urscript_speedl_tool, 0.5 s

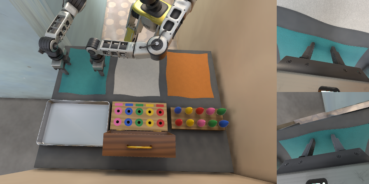R -396 768 452, 0 100 0, 3 0 100, 54. L -190 768 445, 0 100 0, -3 0 -100, 54. Base. Camera 1561, 2 93 37, 100 -2 0

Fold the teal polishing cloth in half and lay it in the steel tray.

speedl(in_tool([0.000, 0.000, 0.000, 0.00, 0.00, 0.00]), a=5) # right
rq_move(144) # right
speedl(in_tool([0.000, 0.000, 0.000, 0.00, 0.00, 0.00]), a=5) # left
rq_move(144) # left
set_base([0.000, 0.000, 0.000])
